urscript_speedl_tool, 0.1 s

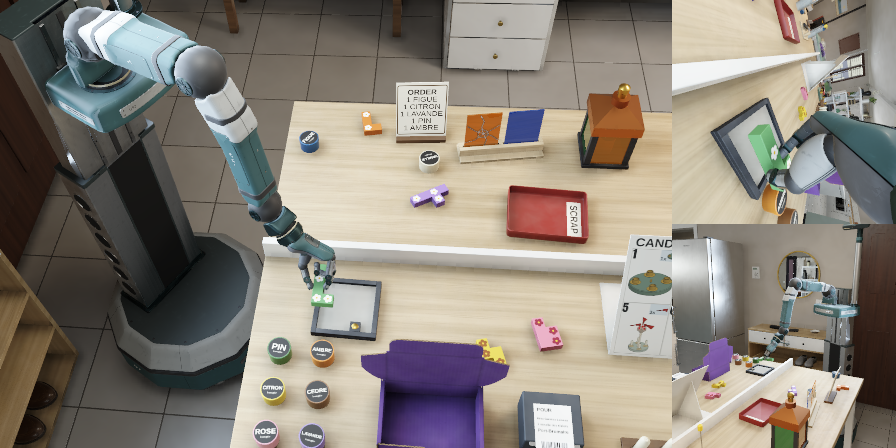R -122 1482 900, -3 87 -49, 100 0 -6, 11, tips 16 27 124, 15 62 125, 7 45 63. Base. Camera 2373, -5 81 59, 100 6 0

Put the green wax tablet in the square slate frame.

speedl(in_tool([-0.011, 0.021, 0.130, 0.02, -0.05, 0.07]), a=5)
rq_move(255)
set_thumb([0.000, 0.000, 0.000])
set_index([0.000, 0.000, 0.000])
set_middle([0.000, 0.000, 0.000])
set_base([0.000, 0.000, 0.00])
